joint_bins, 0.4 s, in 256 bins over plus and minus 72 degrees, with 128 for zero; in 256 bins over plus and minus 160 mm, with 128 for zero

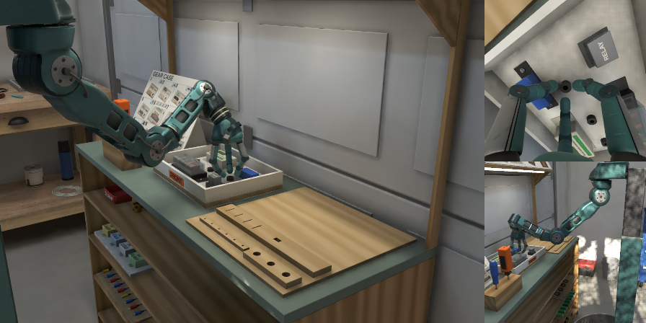R joints -22 41 79 -47 -107 -117, 581 105 893, 3 -7 -100, -48 88 -8, 29, tips 0 -23 152, 20 11 152, -20 11 152. Torso joints 615. Base. Camera -148 -1057 1389, 52 79 -32, 83 -56 -1

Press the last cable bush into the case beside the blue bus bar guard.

129 129 128 130 127 127 48 128 129 128 127 128 128 129 128 128 128 128 128 128
